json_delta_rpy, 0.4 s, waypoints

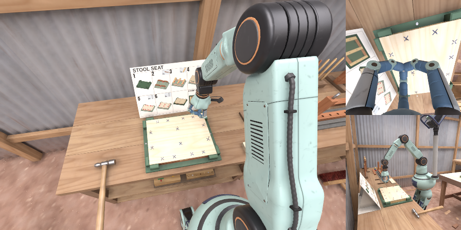R 477 -11 911, -1 -1 -100, -74 67 0, 0, tips 0 -5 131, 5 3 132, -7 4 132. Base. Head -10 54. Camera 42 198 1552, 58 -10 -81, -17 -99 0

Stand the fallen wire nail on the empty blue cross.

{"arm": {"position": {"x": 42.2, "y": 58.1, "z": -14.3}, "rotation": {"roll": 0.6, "pitch": -0.5, "yaw": 28.4}, "grip": 0.12, "thumb": {"thumb_x": 0.0, "thumb_y": 17.1, "thumb_z": -15.2}, "index": {"index_x": -22.0, "index_y": -13.1, "index_z": -25.0}, "middle": {"middle_x": 23.0, "middle_y": -13.0, "middle_z": -25.0}}, "base": {"forward": 0.0, "left": -0.1, "turn_left": 0.0}}
